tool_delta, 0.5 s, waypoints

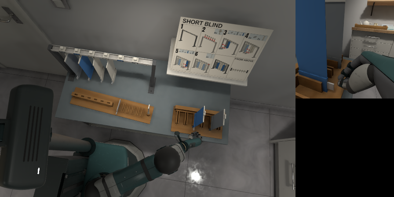R 307 1256 130, 23 77 59, 97 -15 -18, 0, tips 15 42 123, 21 53 125, 4 53 124. Base. Camera 1316, 1 96 27, 100 -1 0

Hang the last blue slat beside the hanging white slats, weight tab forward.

R640510354486556518516t501489501i500510501m500510501
